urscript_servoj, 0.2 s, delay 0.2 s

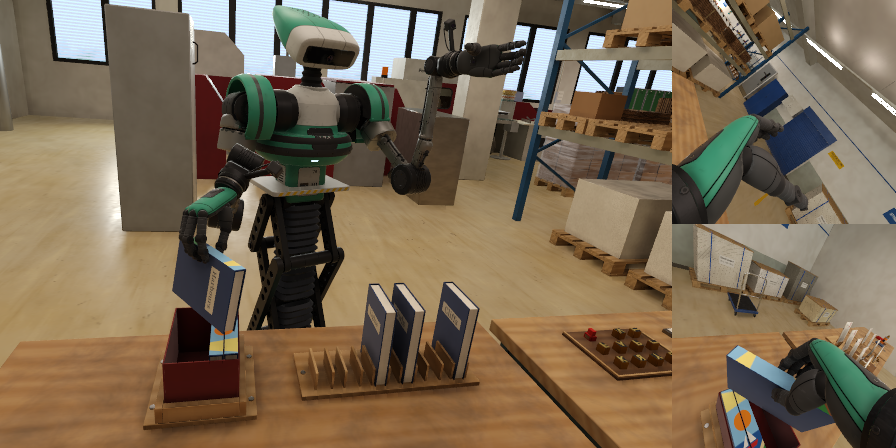R joints 7 13 17 123 -21 -91 49, 437 -457 309, 31 -12 -94, 34 -91 23, 20, tips 15 29 124, 22 64 126, 4 63 125, -12 61 122, -27 59 109. L joints 50 1 1 128 6 -80 90, 504 177 747, 74 -66 12, -66 -75 -8, 96, tips 15 12 123, 21 -106 124, 4 -106 125, -13 -107 122, -28 -104 102. Torso joints 432. Base. Camera 1193 -705 662, -77 55 -33, 55 83 9
servoj([0.1288, 0.2239, 0.2989, 2.1547, -0.3615, -1.5941, 0.8584]) # right
rq_move(202) # right
set_thumb([0.015, 0.029, 0.124]) # right
set_index([0.022, 0.064, 0.126]) # right
set_middle([0.004, 0.063, 0.125]) # right
set_ring([-0.012, 0.061, 0.122]) # right
set_little([-0.027, 0.059, 0.109]) # right
servoj([0.8773, 0.0120, 0.0212, 2.2363, 0.1058, -1.3947, 1.5672]) # left
rq_move(0) # left
set_thumb([0.015, 0.012, 0.123]) # left
set_index([0.021, -0.106, 0.124]) # left
set_middle([0.004, -0.106, 0.125]) # left
set_ring([-0.013, -0.107, 0.122]) # left
set_little([-0.028, -0.104, 0.102]) # left
set_torso([0.432])
set_base([0.000, 0.000, 0.0000])

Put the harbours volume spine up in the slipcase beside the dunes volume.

servoj([0.2218, 0.2168, 0.2742, 2.0096, -0.5582, -1.7916, 1.2619]) # right
rq_move(242) # right
set_thumb([0.017, 0.067, 0.106]) # right
set_index([0.020, 0.040, 0.117]) # right
set_middle([0.004, 0.056, 0.122]) # right
set_ring([-0.012, 0.056, 0.120]) # right
set_little([-0.026, 0.057, 0.109]) # right
servoj([0.8764, 0.0122, 0.0221, 2.2384, 0.1066, -1.3958, 1.5671]) # left
